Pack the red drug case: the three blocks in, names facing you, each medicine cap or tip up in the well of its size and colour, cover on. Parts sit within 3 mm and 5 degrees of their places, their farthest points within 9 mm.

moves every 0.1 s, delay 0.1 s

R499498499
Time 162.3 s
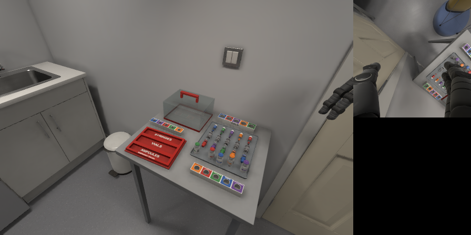C536 R639571361500600501401500485152t500408677i515590678m485590678e661464253 E492536

E500510
E500534
E500562
E500578
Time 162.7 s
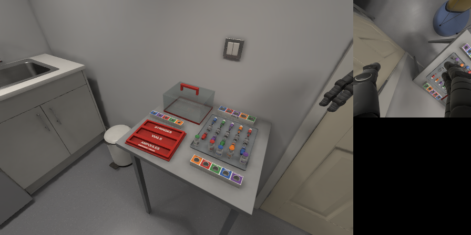C540 R639569362500600501401500485152t500408677i515590678m485590678e660462254 E492540

E500573
E500549
hold
hold
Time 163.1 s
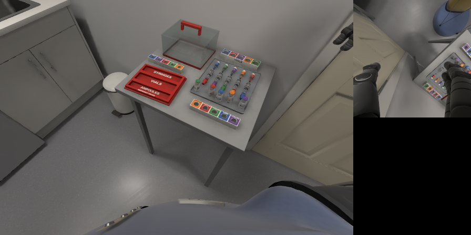C556 R639564366500600501401500485152t500408677i515590678m485590678e660457258 E492556

hold
hold
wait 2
R500501497503500502500
R500503496506500505500
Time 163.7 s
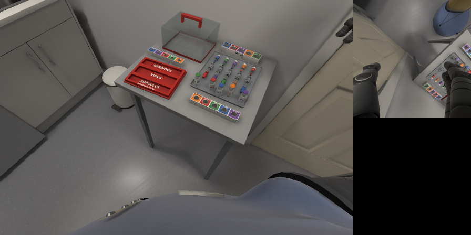C557 R639564366500600501401500485152t500408677i515590678m485590678e660457258 E492557

R501506495509500507500e524528468
R500507495511500509500e520526461
R499507494512500510500e517525457
R499507494513500510500e515525456
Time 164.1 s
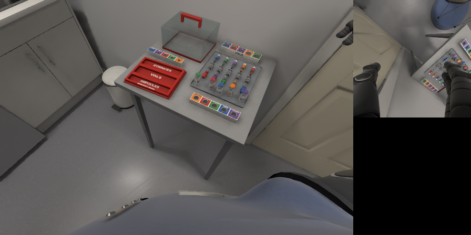C557 R640567365490599512401492485152t500408677i515590678m485590678e668466246 E492557

R500508495513500510500e513525456
R500509495513500510500e509523457
R500508495512500509500e506522461
R500506495510500507500e506522469
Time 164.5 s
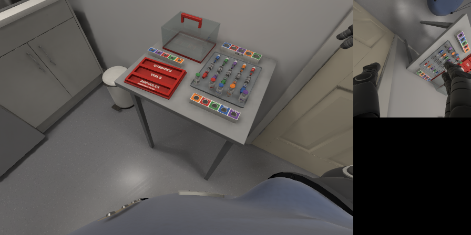C557 R640571364476592530403481482152t500408677i515590678m485590678e673476228 E492557

R500503497507500505500
hold
R498499499501500501500
hold
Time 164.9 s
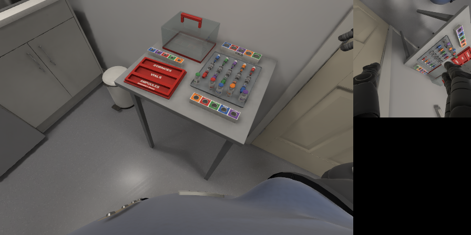C557 R640573363469587539405475480152t500408677i515590678m485590678e675482218 E492557

hold
hold
hold
R499498499
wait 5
Re502499501
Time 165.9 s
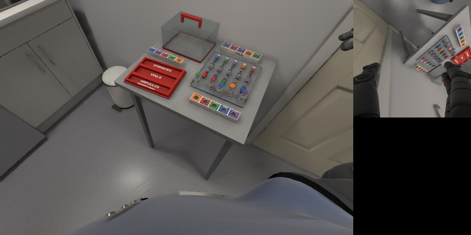C557 R640572363469587539405475480152t500408677i515590678m485590678e675482218 E492557

hold
Re503497502
Re503496502
R499499499e503494502
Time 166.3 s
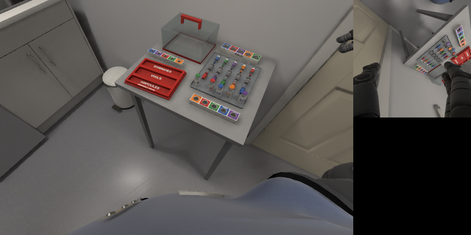C557 R640575363469587539405475480152t500408677i515590678m485590678e675484218 E492557

Re503494502
Re504493503
Re505492503
Re505491504
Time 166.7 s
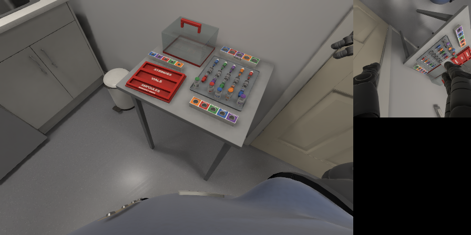C557 R639580363469587539405475480152t500408677i515590678m485590678e677485219 E492557

Re504490504
Re504489504
Re505489505
Re506488505
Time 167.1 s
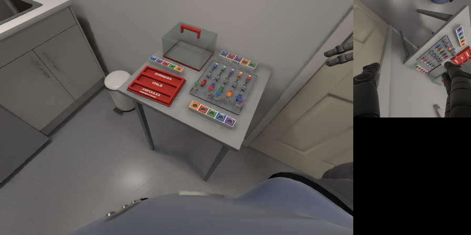C557 R640586363469587539405475480152t500408677i515590678m485590678e678487221 E492557

Re506487505
Re505486506
Re505487506
Re505488506
